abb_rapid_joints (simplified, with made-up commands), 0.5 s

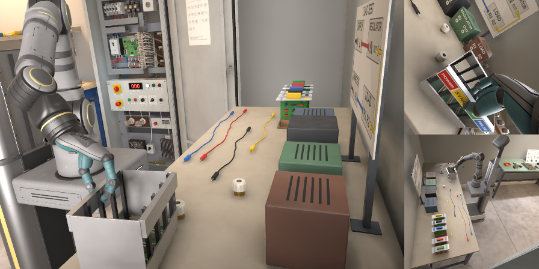R joints 67 -3 9 126 48 39 -100, 331 -270 116, 2 -20 -98, 100 10 0, 7, tips 13 33 104, 18 49 105, 3 57 105. Torso joints 519. Base. Camera 682 -672 372, -32 90 -31, 95 32 -7
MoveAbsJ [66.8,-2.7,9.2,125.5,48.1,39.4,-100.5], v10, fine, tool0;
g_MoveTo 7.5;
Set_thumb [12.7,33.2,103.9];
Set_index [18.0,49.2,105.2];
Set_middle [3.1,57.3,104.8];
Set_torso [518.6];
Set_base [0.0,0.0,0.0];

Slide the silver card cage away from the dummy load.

MoveAbsJ [66.7,-2.4,9.2,125.6,48.1,39.2,-100.7], v10, fine, tool0;
g_MoveTo 13.3;
Set_thumb [12.7,30.0,103.7];
Set_index [18.0,52.4,105.3];
Set_middle [3.2,60.8,104.9];
Set_base [0.1,0.1,0.0];
